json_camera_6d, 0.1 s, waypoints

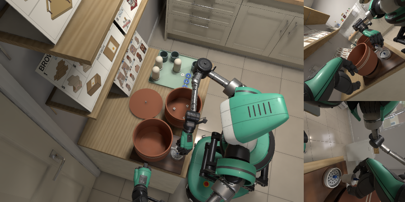R 153 262 1455, -48 48 73, 26 88 -41, 26, tips 15 18 124, 15 75 125, 7 44 70, -10 41 61, -21 39 56. L -36 355 1283, -11 15 98, -24 96 -17, 24, tips 15 -27 124, 24 -66 126, 7 -66 125, -10 -41 66, -22 -39 60. Base. Camera 1556, 0 -43 -90
{"right": {"position": [0.153, 0.262, 1.455], "rotation": [0.838, 0.005, 0.546, 0.259, 0.877, -0.405], "gripper": 0.026, "thumb": [0.015, 0.018, 0.124], "index": [0.015, 0.075, 0.125], "middle": [0.007, 0.044, 0.070], "ring": [-0.010, 0.041, 0.061], "little": [-0.021, 0.039, 0.056]}, "left": {"position": [-0.036, 0.355, 1.283], "rotation": [0.966, 0.251, 0.066, -0.237, 0.956, -0.172], "gripper": 0.024, "thumb": [0.015, -0.027, 0.124], "index": [0.024, -0.066, 0.126], "middle": [0.007, -0.066, 0.125], "ring": [-0.010, -0.041, 0.066], "little": [-0.022, -0.039, 0.060]}, "base": [0.000, 0.000, 0.000]}

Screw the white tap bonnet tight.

{"right": {"position": [0.152, 0.262, 1.456], "rotation": [0.697, -0.260, 0.668, 0.602, 0.718, -0.349], "gripper": 0.019, "thumb": [0.015, 0.023, 0.124], "index": [0.014, 0.071, 0.125], "middle": [0.006, 0.044, 0.074], "ring": [-0.010, 0.040, 0.066], "little": [-0.021, 0.039, 0.060]}, "left": {"position": [-0.036, 0.355, 1.283], "rotation": [0.965, 0.251, 0.069, -0.236, 0.956, -0.175], "gripper": 0.024, "thumb": [0.015, -0.027, 0.124], "index": [0.024, -0.067, 0.126], "middle": [0.007, -0.067, 0.125], "ring": [-0.010, -0.041, 0.066], "little": [-0.021, -0.039, 0.060]}, "base": [0.000, 0.001, 0.000]}
